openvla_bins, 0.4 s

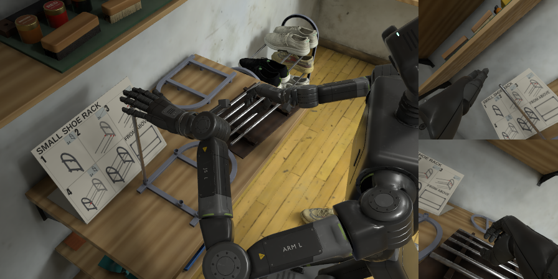R 156 -120 1545, -52 50 70, -66 -75 4, 21, tips 15 29 125, 21 65 125, 4 65 125, -13 65 121, -27 68 109. L -147 -44 1112, -46 33 82, 68 73 8, 30, tips 55 -104 75, 27 -144 96, 5 -154 102, -18 -145 98, -39 -120 89. Base. Camera 1170, 0 -69 -73

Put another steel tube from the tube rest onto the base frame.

177 126 162 159 153 107 56 128 128 128 128 128 128 128 128 128 128 128 128 128 128 128 128 128 128 128 128 128 80 128 128 128 128 128 128 128 128 128 128 128 128 128 128 128 128 128 128
